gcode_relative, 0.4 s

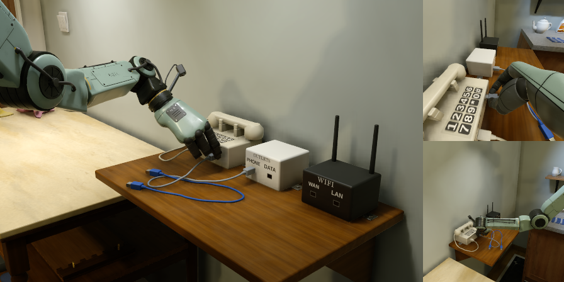R 733 32 41, 51 -13 -85, -31 -95 -4, 0, tips 17 44 147, 24 72 150, 9 55 76, -14 51 68. Camera -55 -674 424, 71 63 -32, 66 -75 -1

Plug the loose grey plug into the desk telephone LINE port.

G91 G1 X8.9 Y0.7 Z-1.1 A0.3 B-1.6 C-5.0 S0.0
M100 (thumb) 1.0 -1.2 0.9
